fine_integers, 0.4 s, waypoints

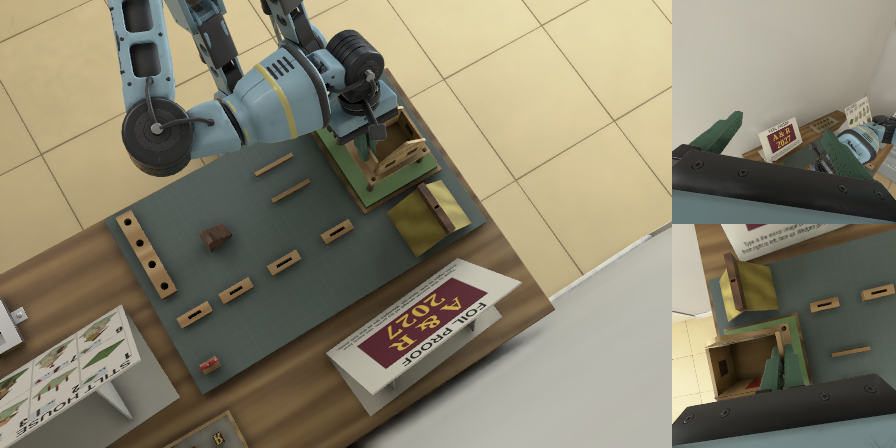R 482 -164 133, 36 -8 -93, -22 -98 0, 4. L 461 45 522, 65 -75 -15, -76 -62 -19, 110. Base. Camera 725 -606 1310, -15 25 -96, 70 71 8
48237,-16385,13264,30253,-3333,5864,421,46093,4459,52156,18154,-10563,17145,11000,0,0,0

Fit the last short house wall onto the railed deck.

48307,-15928,12941,30408,-3388,5782,21,46023,4425,52127,18170,-10564,17141,11000,-22,-27,-3
